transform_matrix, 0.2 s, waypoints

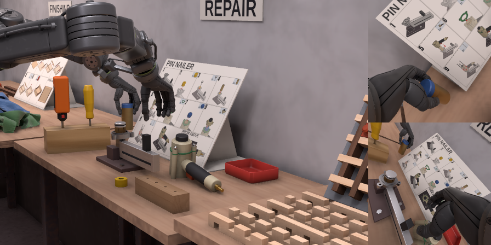R 513 -205 157, 0 0 -100, 89 46 0, 53, tips 13 7 104, 18 72 105, 4 72 105, -10 72 102, -24 74 92. L 644 197 97, -1 1 -100, -97 26 1, 31, tips 12 -19 104, 18 -62 106, 3 -62 105, -10 -56 102, -23 -57 92. Base. Camera -239 -1509 422, 53 82 -19, 84 -54 0
right matrix: -0.461 0.887 0.003 0.513 0.887 0.461 0.002 -0.205 0.001 0.004 -1.000 0.157; gripper: 0.053; thumb: 0.013 0.007 0.104; index: 0.018 0.072 0.105; middle: 0.004 0.072 0.105; ring: -0.010 0.072 0.102; little: -0.024 0.074 0.092
left matrix: -0.258 -0.966 -0.011 0.644 -0.966 0.258 0.006 0.197 -0.003 0.012 -1.000 0.097; gripper: 0.031; thumb: 0.012 -0.019 0.104; index: 0.018 -0.062 0.106; middle: 0.003 -0.062 0.105; ring: -0.010 -0.056 0.102; little: -0.023 -0.057 0.092
base: 0.000 0.000 0.000

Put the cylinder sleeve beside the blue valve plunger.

right matrix: -0.464 0.886 0.003 0.512 0.886 0.464 0.006 -0.205 0.004 0.005 -1.000 0.148; thumb: 0.013 0.006 0.104
left matrix: -0.241 -0.971 -0.005 0.661 -0.971 0.241 0.001 0.204 0.000 0.005 -1.000 0.074; gripper: 0.016; thumb: 0.014 -0.038 0.099; index: 0.017 -0.049 0.102; middle: 0.004 -0.054 0.103
